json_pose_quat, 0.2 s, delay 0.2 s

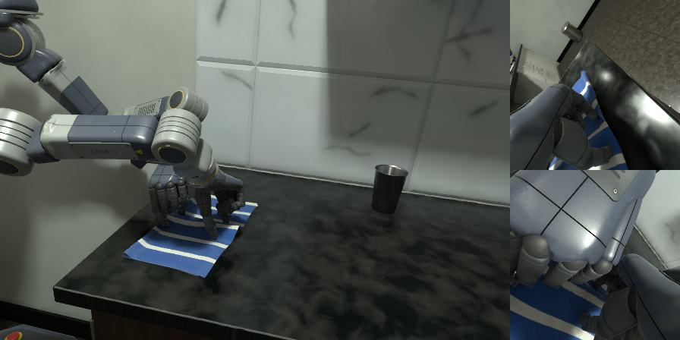R 623 76 855, 21 -3 -98, 12 99 0, 25, tips 15 19 124, 14 75 126, 6 43 74, -10 40 66, -22 39 59. L 520 84 855, 21 -3 -98, 12 99 -1, 29, tips 14 -15 125, 15 -74 126, 6 -44 74, -10 -40 66, -21 -39 59. Camera 794 -523 1219, -17 92 -36, 98 20 7
{"right": {"position": [0.623, 0.076, 0.855], "rotation": [0.106, 0.060, 0.993, -0.009], "gripper": 0.025, "thumb": [0.015, 0.019, 0.124], "index": [0.014, 0.075, 0.126], "middle": [0.006, 0.043, 0.074], "ring": [-0.010, 0.040, 0.066], "little": [-0.022, 0.039, 0.059]}, "left": {"position": [0.520, 0.084, 0.855], "rotation": [0.106, 0.060, 0.993, -0.009], "gripper": 0.029, "thumb": [0.014, -0.015, 0.125], "index": [0.015, -0.074, 0.126], "middle": [0.006, -0.044, 0.074], "ring": [-0.010, -0.040, 0.066], "little": [-0.021, -0.039, 0.059]}}

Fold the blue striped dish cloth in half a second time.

{"right": {"position": [0.623, 0.075, 0.853], "rotation": [0.104, 0.059, 0.993, -0.011], "gripper": 0.015, "thumb": [0.015, 0.025, 0.124], "index": [0.015, 0.066, 0.125], "little": [-0.021, 0.040, 0.058]}, "left": {"position": [0.520, 0.084, 0.852], "rotation": [0.103, 0.059, 0.993, -0.008], "gripper": 0.025, "thumb": [0.015, -0.015, 0.125], "index": [0.015, -0.066, 0.126], "middle": [0.006, -0.043, 0.074], "little": [-0.021, -0.040, 0.058]}}
